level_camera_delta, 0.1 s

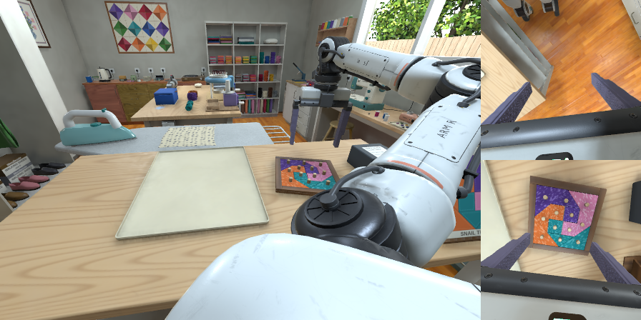R 240 260 572, 0 100 0, 99 0 -14, 128. L -460 55 -101, 0 100 0, -37 0 -93, 128. Base. Head -68 30. Camera 418, 0 50 87, 100 0 0

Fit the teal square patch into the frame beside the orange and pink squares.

done
